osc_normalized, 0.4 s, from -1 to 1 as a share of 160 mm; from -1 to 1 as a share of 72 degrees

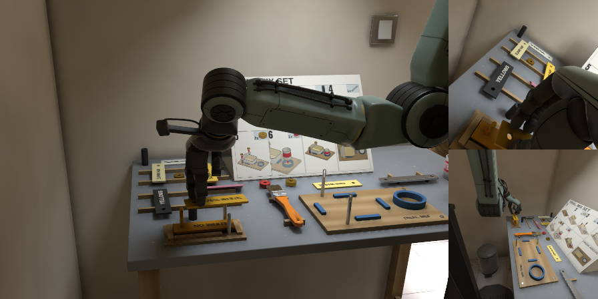R 232 464 101, 0 4 -100, 100 -1 0, 15, tips 18 38 149, 31 70 150, 9 76 150, -14 52 67. Base. Camera -542 558 472, 93 -17 -33, -18 -98 1

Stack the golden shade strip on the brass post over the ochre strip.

[0.016, 0.027, -0.012, 0.008, -0.002, -0.014, 0.99, 0.000, 0.000, 0.000, 0.000, 0.000, 0.000, 0.000, 0.000, 0.000, 0.000, 0.000, 0.000, 0.000, 0.000, 0.000]
